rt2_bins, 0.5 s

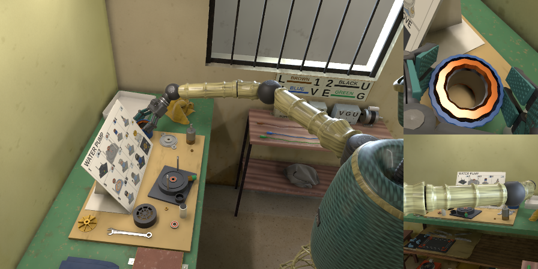R 1019 -433 87, 52 63 -57, 77 -64 0, 89. Base. Camera 474 679 1065, 16 -75 -65, -97 -24 5

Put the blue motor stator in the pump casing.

0 70 135 176 123 133 141 74 128 128 128
